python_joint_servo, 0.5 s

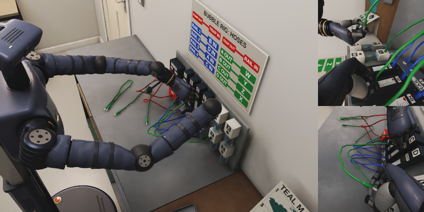R joints 69 17 -37 49 65 -101 -50, 639 -186 219, -22 -20 -95, 26 93 -26, 0, tips 18 35 106, 19 55 108, 7 45 63, -10 43 56, -22 42 51. L joints 65 17 -59 74 54 -46 -54, 725 -1 241, 73 5 -68, -7 100 0, 4, tips 16 -34 124, 16 -61 126, 7 -45 63, -10 -43 56, -22 -42 51. Torso joints 790. Base. Camera 229 -844 1157, 26 66 -71, 93 -36 0
right.servo_j([1.208, 0.296, -0.640, 0.852, 1.143, -1.766, -0.871])
right.gripper.move(0.000)
right.move_thumb(0.018, 0.035, 0.106)
right.move_index(0.019, 0.055, 0.108)
right.move_middle(0.007, 0.045, 0.063)
right.move_ring(-0.010, 0.043, 0.056)
right.move_little(-0.022, 0.042, 0.051)
left.servo_j([1.131, 0.292, -1.034, 1.288, 0.938, -0.810, -0.940])
left.gripper.move(0.004)
left.move_thumb(0.016, -0.034, 0.124)
left.move_index(0.016, -0.061, 0.126)
left.move_middle(0.007, -0.045, 0.063)
left.move_ring(-0.010, -0.043, 0.056)
left.move_little(-0.022, -0.042, 0.051)
torso.move(0.790)
base.move(0.000, 0.000, 0.000)

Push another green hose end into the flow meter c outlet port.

right.servo_j([1.209, 0.295, -0.640, 0.849, 1.143, -1.766, -0.873])
right.move_thumb(0.020, 0.050, 0.098)
right.move_index(0.022, 0.040, 0.097)
right.move_little(-0.021, 0.042, 0.051)
left.servo_j([1.137, 0.310, -1.028, 1.349, 0.920, -0.849, -0.896])
left.gripper.move(0.011)
left.move_thumb(0.015, -0.029, 0.124)
left.move_index(0.015, -0.065, 0.125)
left.move_middle(0.006, -0.045, 0.072)
left.move_ring(-0.010, -0.042, 0.064)
left.move_little(-0.021, -0.038, 0.057)
